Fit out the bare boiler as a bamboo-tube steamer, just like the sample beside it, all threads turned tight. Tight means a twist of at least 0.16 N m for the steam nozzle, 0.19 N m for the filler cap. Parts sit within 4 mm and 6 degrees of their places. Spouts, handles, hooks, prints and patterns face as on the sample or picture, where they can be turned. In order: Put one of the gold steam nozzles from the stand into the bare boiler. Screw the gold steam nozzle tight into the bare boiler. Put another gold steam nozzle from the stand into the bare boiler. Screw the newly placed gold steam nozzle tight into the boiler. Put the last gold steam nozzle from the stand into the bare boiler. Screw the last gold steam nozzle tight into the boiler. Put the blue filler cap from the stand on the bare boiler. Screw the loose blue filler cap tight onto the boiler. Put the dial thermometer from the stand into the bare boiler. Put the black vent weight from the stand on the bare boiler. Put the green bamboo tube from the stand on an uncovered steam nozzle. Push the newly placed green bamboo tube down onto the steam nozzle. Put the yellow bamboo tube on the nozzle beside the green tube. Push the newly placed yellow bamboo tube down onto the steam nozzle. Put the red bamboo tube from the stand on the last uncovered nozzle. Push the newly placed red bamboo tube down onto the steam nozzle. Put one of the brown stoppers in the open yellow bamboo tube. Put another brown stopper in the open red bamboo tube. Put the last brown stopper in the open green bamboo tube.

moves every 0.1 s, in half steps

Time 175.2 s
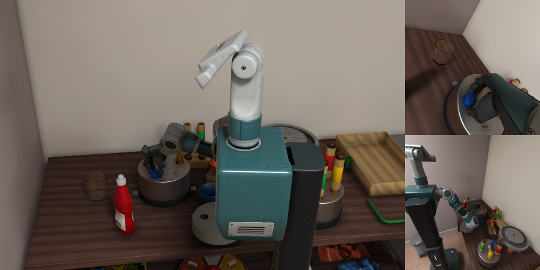C531 R461767628501600498441502581025t509527624i525566625m506567625r490543556l478542551e555735587

Rt500499500i500501500m500501500
Rt500499500i500501500m500502500
Rt501499500i500502500m500502500
Rt501498500i500502500m500503500
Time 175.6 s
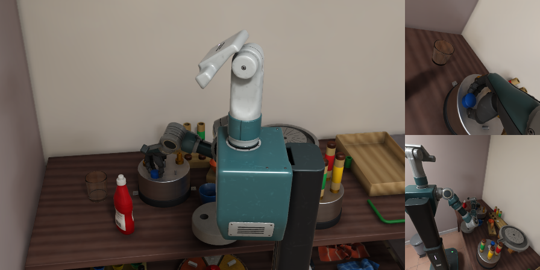C531 R461767628501600498443502582030t508524624i525569625m506569626r490543556l478542551e554735587

Rt504491500i500509500m500508500r500499504l500499501
Rt506492500i499508500m500506500l501498505
Rt505495500i499504500r500498507l500499504
R500498498i499500500l500499503
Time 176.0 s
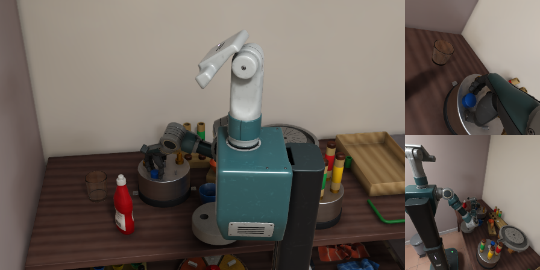C531 R461767628501600498443502582045t514517624i524576625m506575626r490541562l478540555e554735587

R500482498t502501500r500500503l500500502
R500460498t501502500r500500502
R506432502r500500502l500500502
R514414511500498500500r500500502
